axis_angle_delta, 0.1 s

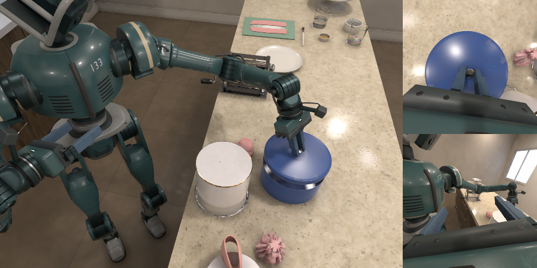R 337 -54 1273, -45 89 -7, 81 44 39, 110. L 549 481 1066, 44 8 -90, 20 -98 1, 20. Camera 884 -72 1779, -57 36 -74, 54 84 -1

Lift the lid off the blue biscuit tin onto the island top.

right position: 0.0 0.0 0.0
left position: -0.4 1.5 0.1; rotation: 0.00 0.00 1.00 2.5; gripper: 0.0
